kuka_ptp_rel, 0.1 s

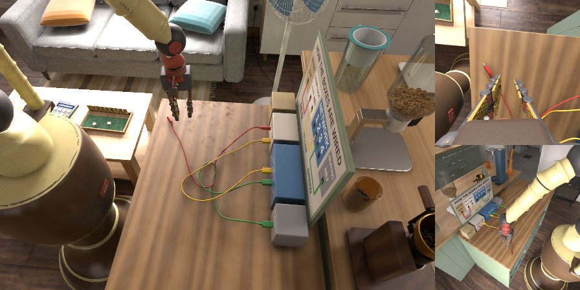R joints -30 12 25 109 0 33 -67, 449 243 72, 1 0 -100, 99 13 1, 30. Torso joints 232. Base. Camera 635 -382 768, -6 58 -81, 100 9 -1

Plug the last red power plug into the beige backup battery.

PTP_REL {A1 -1.07, A2 -0.68, A3 0.70, A4 1.23, A5 -0.74, A6 -1.22, A7 -3.54}
